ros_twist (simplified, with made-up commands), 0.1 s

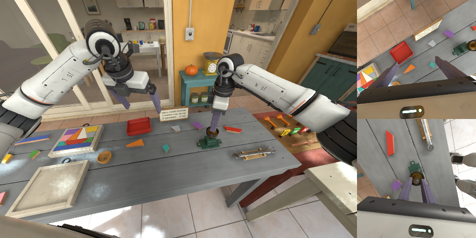R 554 -49 128, 0 0 -100, -99 11 0, 30. L 502 249 218, 34 0 -94, 2 -100 0, 128. Base. Head 13 42. Camera 152 19 507, 73 17 -67, 23 -97 0

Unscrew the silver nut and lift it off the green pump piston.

right_twist: {linear: {x: 0.000, y: 0.000, z: 0.006}, angular: {x: 0.00, y: 0.00, z: 0.00}}
right_gripper: {position: 0.000}
left_twist: {linear: {x: 0.000, y: 0.000, z: 0.000}, angular: {x: 0.00, y: 0.00, z: 0.00}}
left_gripper: {position: 0.128}
cmd_vel: {linear: {x: 0.000, y: 0.000}, angular: {z: 0.00}}
head: {pan: 0.00, tilt: 0.00}
